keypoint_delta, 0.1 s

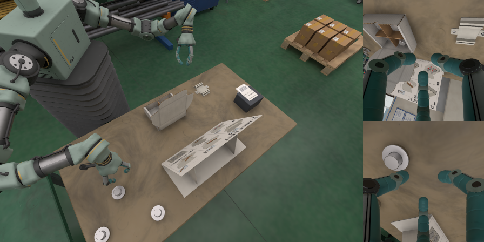R -249 761 196, 5 100 -7, 31 5 95, 52, tips 0 -34 147, 29 17 146, -29 17 147. L 50 659 790, -1 81 -58, 49 51 70, 28, tips 0 22 146, 19 -11 146, -19 -11 147. Base. Camera 846, 3 85 52, 100 -4 0

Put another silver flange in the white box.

R496499447505500504500499496t500500500i500500501m500500500 L500500500502502503498498497t500500500i500500500m500500500 B500500500
